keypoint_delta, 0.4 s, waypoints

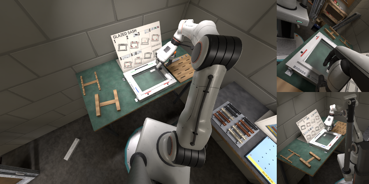R 203 613 561, 9 99 6, -87 11 -49, 23, tips 23 35 155, 24 96 157, 9 62 105, -14 57 94, -30 56 84. Base. Camera 698, 0 87 48, 100 0 0

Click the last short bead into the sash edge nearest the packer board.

R497512500502498501510499505t501503500i500498499m500500501r500499500l500500500 B500500500
